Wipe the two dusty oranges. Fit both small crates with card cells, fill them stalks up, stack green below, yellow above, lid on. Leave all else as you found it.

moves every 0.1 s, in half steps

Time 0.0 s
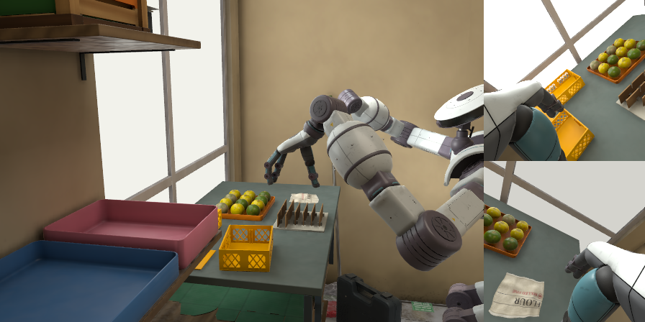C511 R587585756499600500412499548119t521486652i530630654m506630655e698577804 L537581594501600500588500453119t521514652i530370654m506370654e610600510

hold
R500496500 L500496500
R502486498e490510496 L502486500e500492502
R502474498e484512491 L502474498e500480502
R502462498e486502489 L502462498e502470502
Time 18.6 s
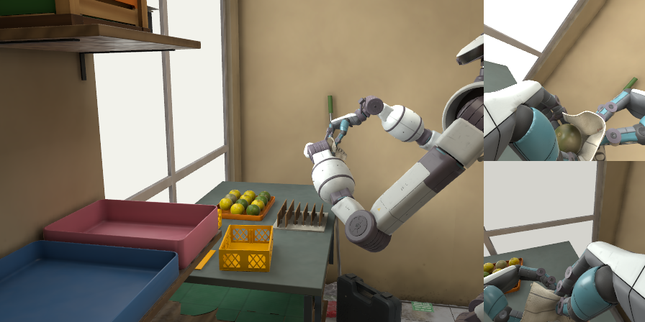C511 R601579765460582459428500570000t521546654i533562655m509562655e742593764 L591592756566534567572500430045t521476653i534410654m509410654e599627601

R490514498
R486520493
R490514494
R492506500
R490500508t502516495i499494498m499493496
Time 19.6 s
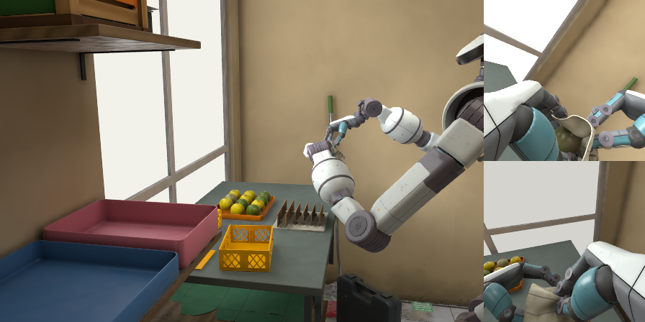C511 R599582763460582459428500570000t521546655i534561655m509562655e741595763 L591592756566534567572500430045t521476653i533410654m509410654e599627601

R515520525t501514496
R495510520t501515496i498494498
R478496505t502516495m499493496
R475484485t502517494i498493497
R483484473m498492496
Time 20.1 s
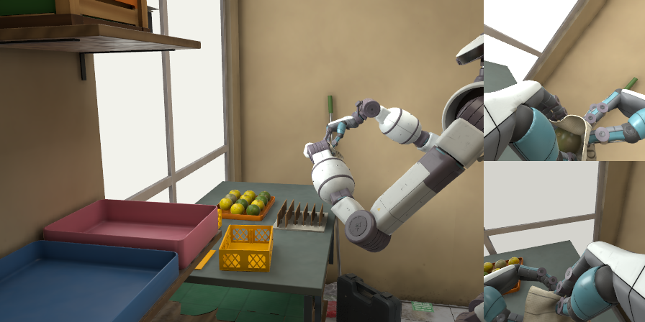C511 R597582764460582459428500570000t521546654i534561655m510563655e740595763 L591592756566534567572500430045t520475653i534410654m509410654e599627601

R505492480
R522506495
R524518513t502517495
R513520525
R493510518
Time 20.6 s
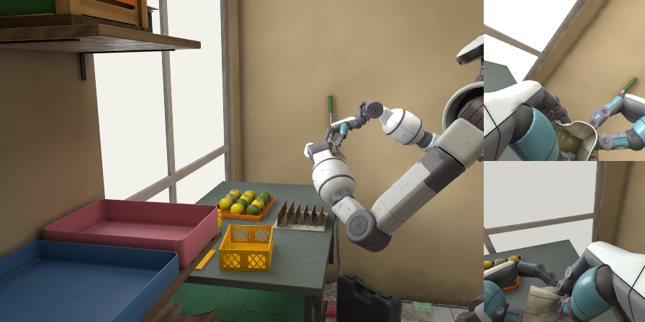C511 R601584766460582459428500570000t521547654i534562655m509562655e743595763 L591592756566534567572500430045t520475653i534410654m509410654e599627601

R478496505
R475484485
R485482473
R505492478
R522508493
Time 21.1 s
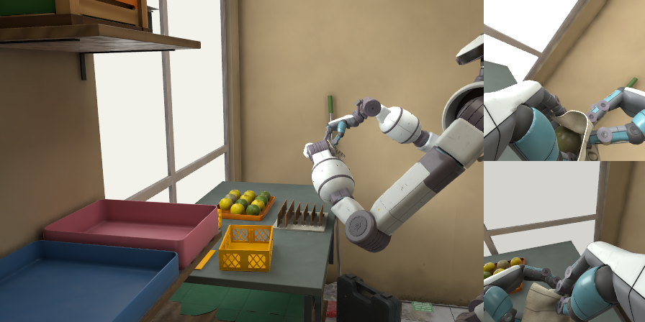C511 R597581762460582459428500570000t521547654i534562655m509562655e739595763 L591592756566534567572500430045t520475653i534411654m509410654e599627601

R524518513
R513520527
R493510520
R478496505
R475482485
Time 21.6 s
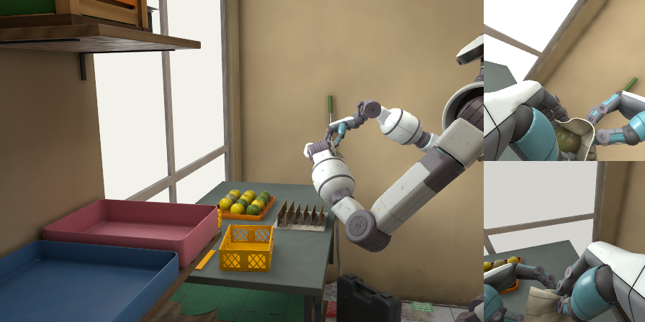C511 R599583766460582459428500570000t521547654i534562655m509562655e741595763 L591592756565534567572500430045t521475653i534411654m509410654e599627601

R485482471
R507492478
R522508495
R524518513
R513520525
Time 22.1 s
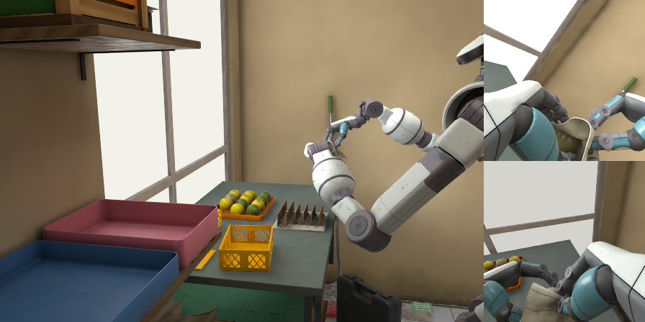C511 R600583764460582459428500570000t521547654i534562655m509562655e742596763 L591592756566534567572500430045t520475653i534411654m509410654e599627601

R493510520t502516496i498493498m500493497
R478494505t502517495m500492496
R475482485
R485482473
R505494480m498492496
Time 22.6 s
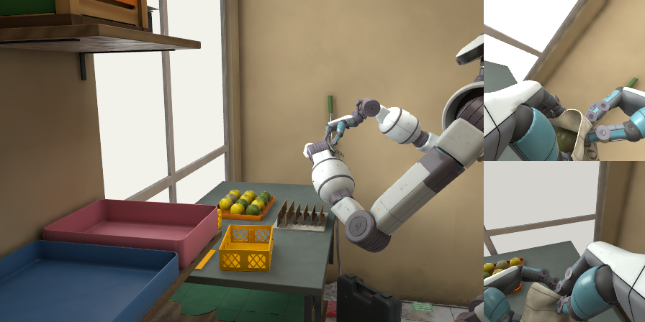C511 R597581763460582459428500570000t521547655i534562655m510563656e739595763 L591592756566534567572500430045t520475653i534411654m509410655e599627601

R522508493
R524518511
R513520525
R493508520
R478494505
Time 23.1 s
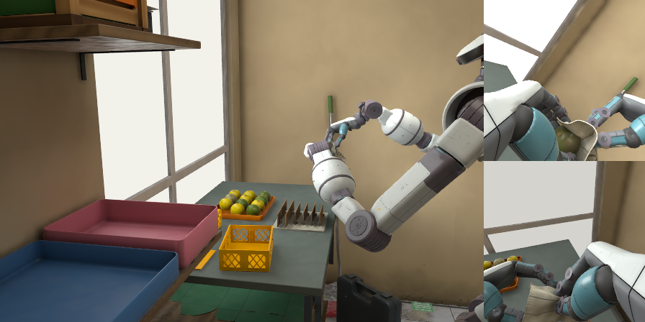C511 R600584766460582459428500570000t521547655i534562655m509563656e742596763 L591592756566534567572500430045t521475653i534411654m509410654e599627601

R475484485
R485482473
R507494480
R522506495
R524518513
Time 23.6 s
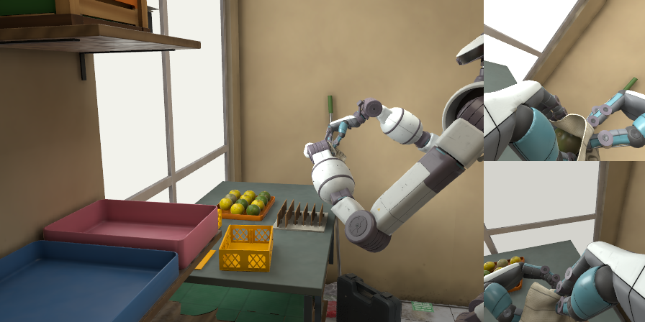C511 R600582763460582459428500570000t521547655i534562655m509563656e740596763 L591592756566534567572500430045t521475653i534411654m509410655e599627601

R513520525t501515495m499493496
R493510520t501516495
R478494505t502517494m499492496
R475482485
R485482473
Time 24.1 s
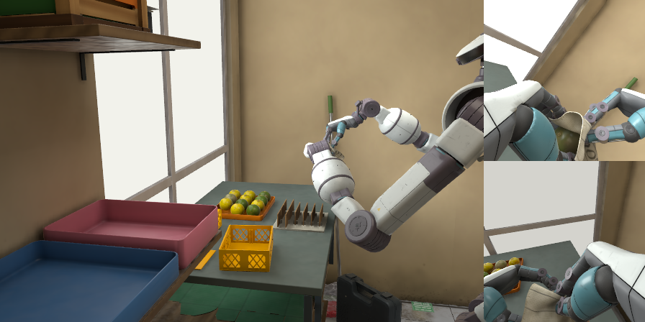C511 R597582764460582459428500570000t521546654i534561655m510562655e739596763 L591592756566534567572500430045t520475653i534411654m509410655e599627601

R507494480
R522508493
R524518511
R513520525
R493508520t501516495m499493496
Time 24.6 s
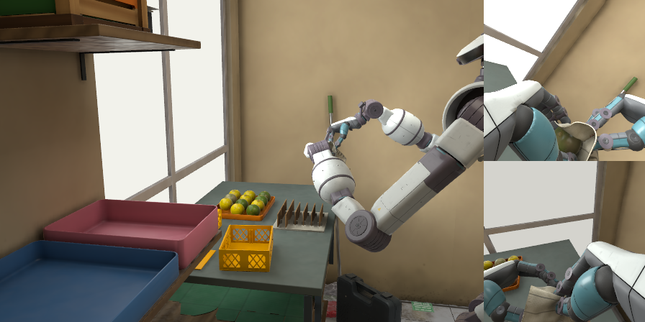C511 R601584766460582459428500570000t521546654i534561655m510562655e743596762 L591592756566534567572500430045t520475653i534411654m509410654e599627601

R478494505t501517494
R475484485
R485482473m498492496
R505494480t501517495
R522508495
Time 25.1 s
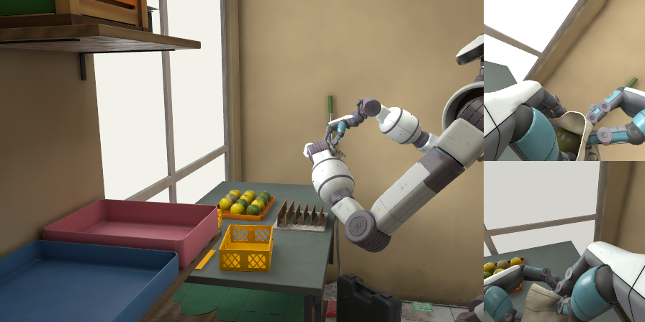C511 R598581762460582459428500570000t521546654i534561655m509562655e738596763 L591592756566534567572500430045t520475653i534411654m509410655e599627601

R524520513t502517495
R513520525t502515496i498494498m500493497
R493508520t502516495
R478494505t502517494i498493497m499492496
R475484485
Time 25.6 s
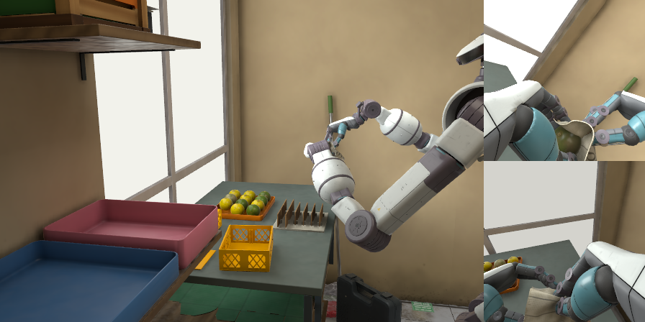C511 R599583766460582459428500570000t521546654i534561655m510562655e740596762 L591592756565534567572500430045t521475653i534411654m509410655e599627601

R485482473
R505494480
R522506493t502518495
R524518511
R513522525t502516495i498496498m500494497
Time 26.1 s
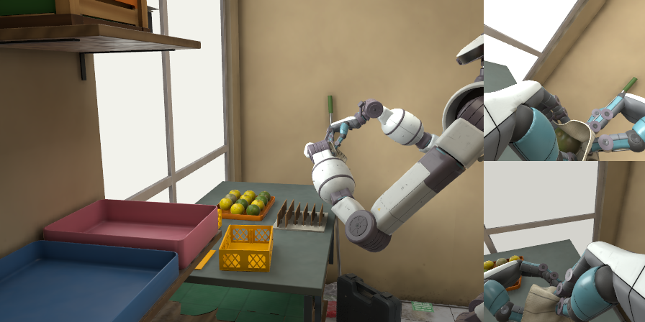C511 R600583764460582459428500570000t521545655i534560654m509561655e741597762 L591592756566534567572500430045t521475653i534411654m509410654e599627601

R493508520t502515496m500495497
R478494505t502516496
R482488491t502517495m499494497
R498496488t502518494i499495498
R506502490m498493496
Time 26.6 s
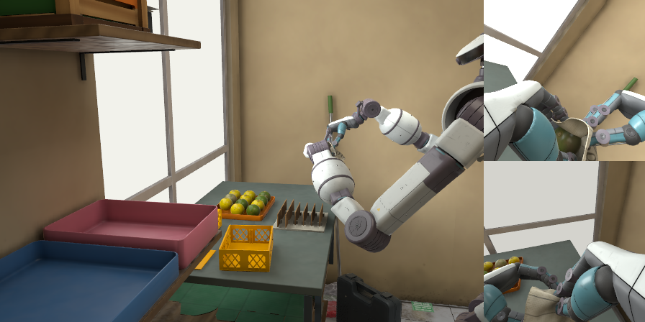C511 R598583764460582459428500570000t521546655i534560654m510562655e739596762 L591592756566534567572500430045t521475653i534411654m509410655e599627601

hold
hold
hold
hold
hold
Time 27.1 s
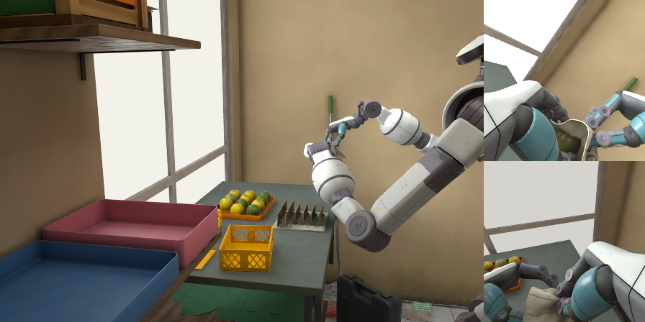C511 R598583764460582459428500570000t520546654i534560654m508562655e740597762 L591592756566534567572500430045t520475653i534411654m509410655e599627601

hold
hold
hold
R498500502
R494500506
R490496500
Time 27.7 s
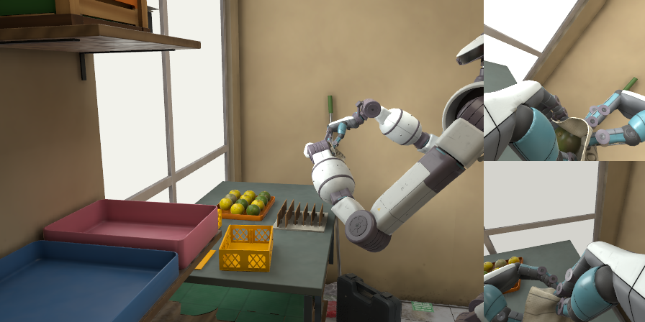C511 R598583765460582459428500570000t520546654i534560654m508561655e739597762 L591592756566534567572500430045t521475653i534411654m509410655e599627601

R489492484
R499494480
R516504489
R524516505
R519522521
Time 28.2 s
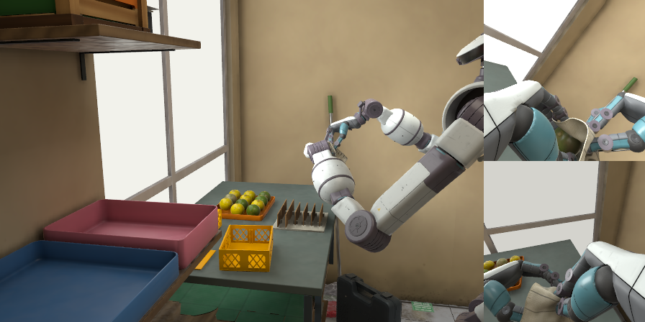C511 R600583763460582459428500570000t520546654i534560654m508561655e741597762 L591592756566534567572500430045t520475653i534411654m509410655e599627601

R501512522
R482498511
R472488491
R479484475
R499490476
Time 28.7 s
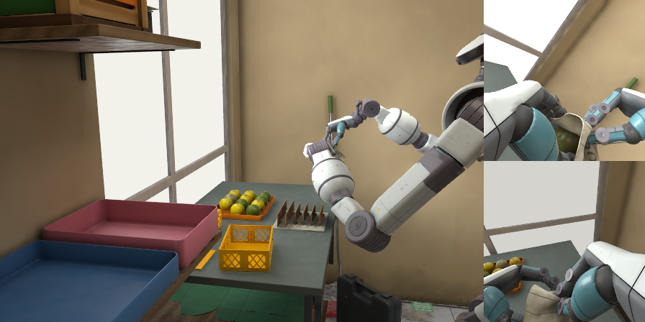C511 R597582763460582459428500570000t520546654i534559654m508561655e738597762 L591592756566534567572500430045t520475653i534411654m509410655e599627601

R518502489
R526516507
R517522523
R501512518
R488498502
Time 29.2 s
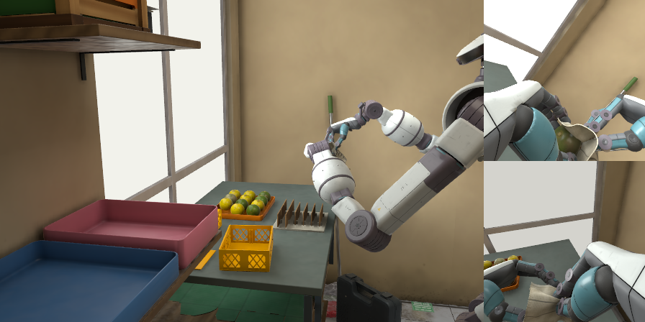C511 R600584765460582459428500570000t520546654i534559654m508561655e742598762 L591592757565534567572500430045t520475653i534411654m509410655e599627601

R486490489
R490494490
Rt502516495m500494497
Rt502515496i499497499m500495498
R500500500t502516495i498496498m500494497
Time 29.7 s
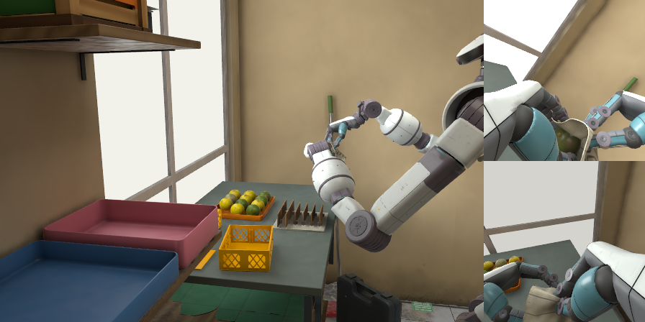C511 R599583764460582459428500570000t520546654i534560654m509562655e740597762 L591592756566534567572500430045t520475653i534411654m509410655e599627601

Rt502517495
Rt502518495i498495498m499493497
Rt502515496i499496499m499494498
Rt502512497i499497499m499496498
R496500502t502513496m499495497
R490500508t502514496i498495498m499494497
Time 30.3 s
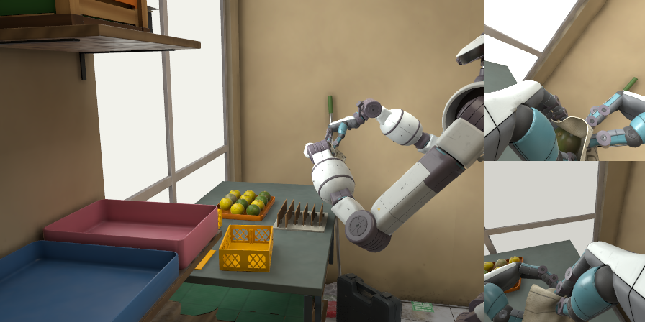C511 R598583764460582459428500570000t520546654i534561655m509562655e740597762 L591592756566534567572500430045t520475653i534411654m509410655e599627601

R488496500t502515495
R491490484t502512497i499496499m500495498
R503494478t502513496i499495498m500494497
R518506489t502514496
R524518507t502516495i498495498m499493497
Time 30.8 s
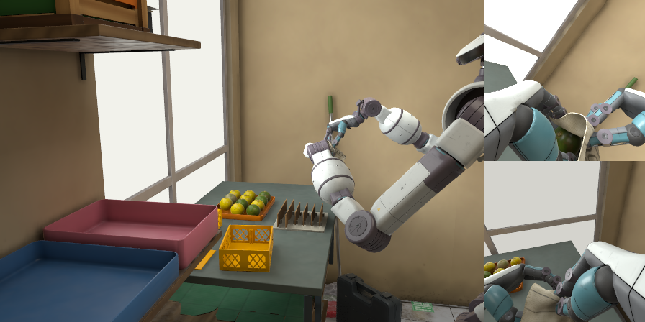C511 R598582762460582459428500570000t521546655i534560654m510562655e739597762 L591592756566534567572500430045t520475653i534411654m509410655e599627601

R517522523t502517495i498495498
R497512522
R480498509m499493496
R474486489t502518494i498495498
R483482475
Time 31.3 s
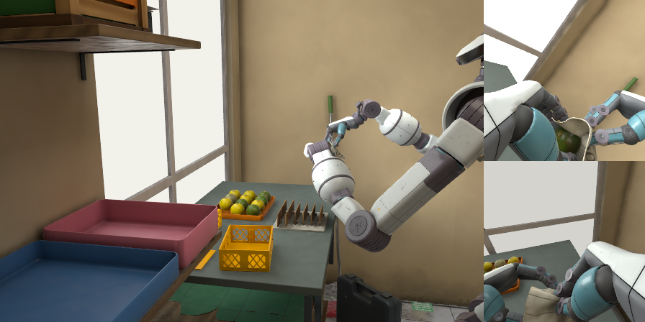C511 R597583765460582459428500570000t520546655i534560654m509562655e739597762 L591592756566534567572500430045t520475653i534411654m509410655e599627601

R501490476
R518504489
R524518509
R517522523
R501512518
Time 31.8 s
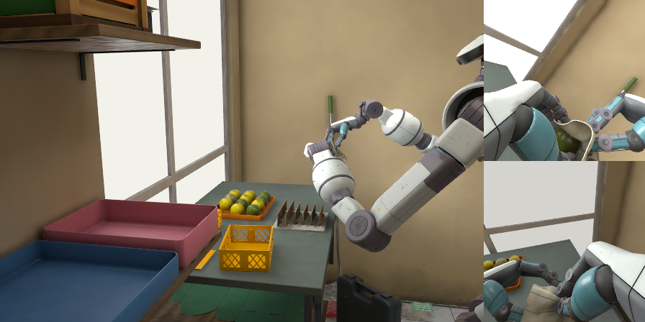C511 R600583764460582459428500570000t520546654i533560654m509562655e742598762 L591592756566534567572500430045t520475653i534411654m509410655e599627601

R488498500
R486490489
hold
R498498496t502516495m499494497
Rt502512497i499497499m499496498
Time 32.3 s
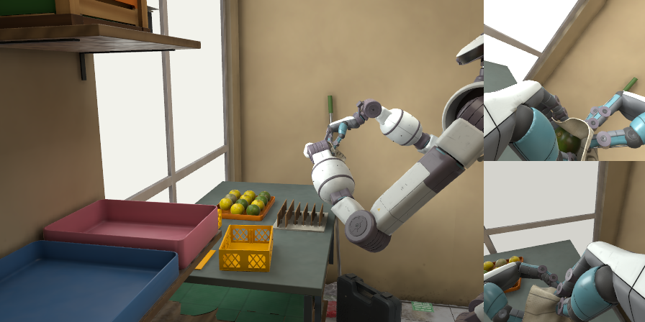C511 R599583764460582459428500570000t520546654i533560654m509562655e740598762 L591592756566534567572500430045t520475653i534411654m509410655e599627601

Rt502511497i500498499
hold
Rt502512497i499497499
Rt501511497
hold
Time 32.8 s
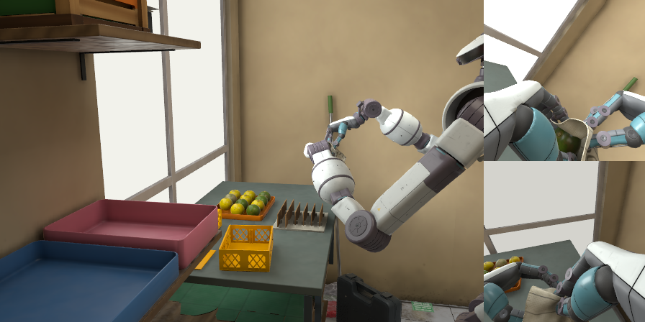C511 R599583764460582459428500570000t520546654i534561654m509562655e739598762 L591592756566534567572500430045t520475653i534411654m509410655e599627601

Ri499497499
hold
hold
R506486504
R512470508
R516460513
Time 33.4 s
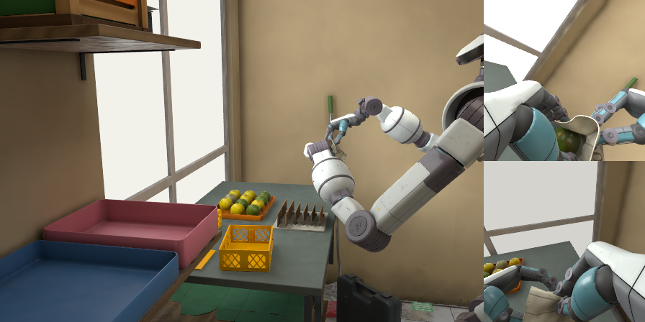C511 R600579765460582459428500570000t520546654i534561655m509562655e740596762 L591592756566534567572500430045t521475653i534411654m509410655e599627601

R518462513
R514466511t502511497
R510474508
R506486504t502512497
R502496502498500500500
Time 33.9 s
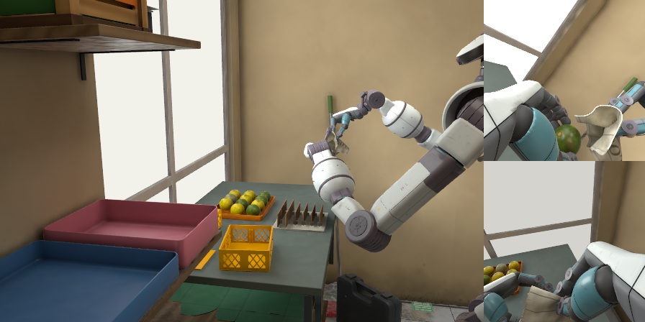C511 R603572767460582459428500570000t520546654i534561655m509562655e740593764 L591592756566534567572500430045t521475653i534411654m509410655e599627601

Ri499496499m500495498
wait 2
Rt501512496m499494497
hold
Rt501513496
R498506500i498495498
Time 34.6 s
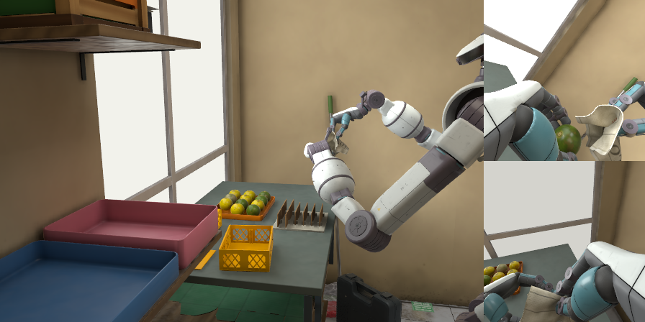C511 R603572767460582458428500570000t521546654i534561655m509562655e740593764 L591592756566534567572500430045t521475653i534411654m509410655e599627601

R494522500
R488536498
R484540491t502514496
R486528489
R490522490
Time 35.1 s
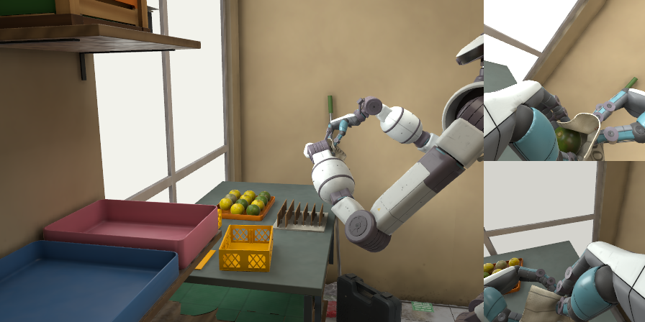C511 R600580765460582458428500570000t521547654i534562655m509562655e740596762 L591592756566534567572500430045t521475653i534411654m509410655e599627601

R490518492m499493497
R490510502t502515496i498494498
R488498504
R490488490
R497492478t502515495
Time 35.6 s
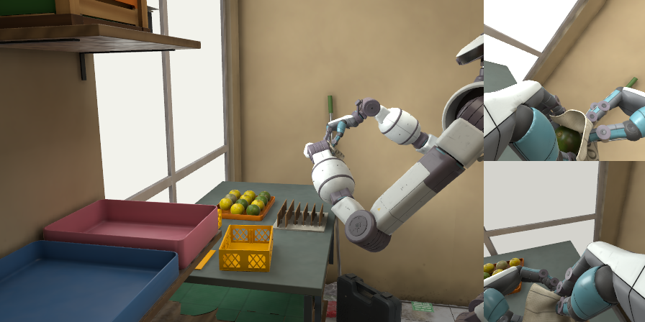C511 R597581764460582458428500570000t521546655i534561655m509562656e737597762 L591592756566534567572500430045t521475653i534411654m509410655e599627601

R515500487t502516495
R524514503m499493496
R519520521
R503516524i498494498
R485502513
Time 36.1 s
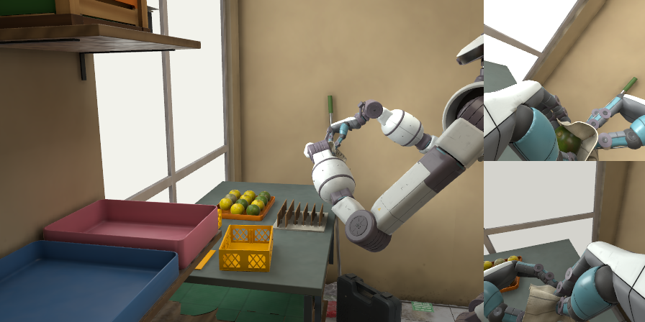C511 R600584766460582458428500570000t521546655i533561655m509562655e741598761 L591592756566534567572500430045t521475653i534411654m509410655e599627601

R476488495t502517494i498493497m499492496
R479482477
R495486474
R515500487t502517495
R524514505
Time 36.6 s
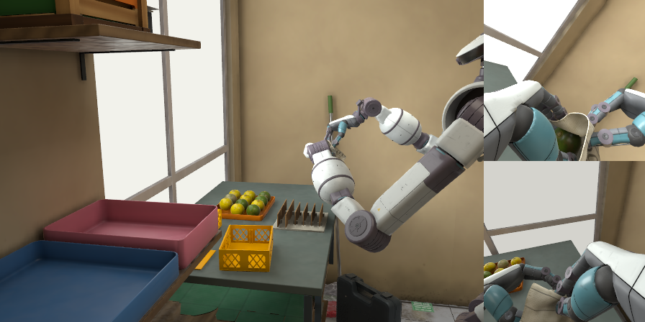C511 R599582762460582459428500570000t521547654i534561655m510562655e738598761 L591592756566534567572500430045t521475653i534411654m509410655e599627601

R519522521
R503516522
R486502511t502516495i498494498m499493497
R474488495t502517495i498493498
R479482479m499492496
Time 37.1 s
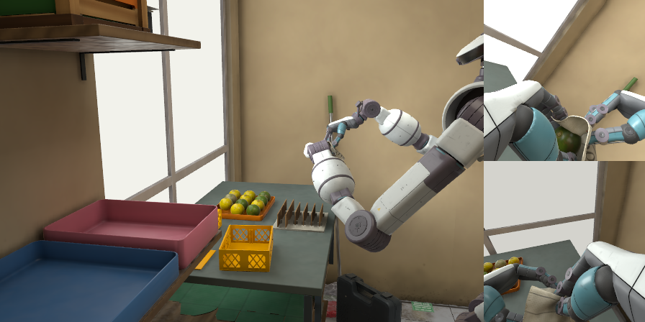C511 R597582765460582458428501570000t521546655i533561655m510562655e738598761 L591592756565534567572500430045t521475653i534411654m509410655e599627601

R495486476
R515500485
R524514503
R519520519
R505516524
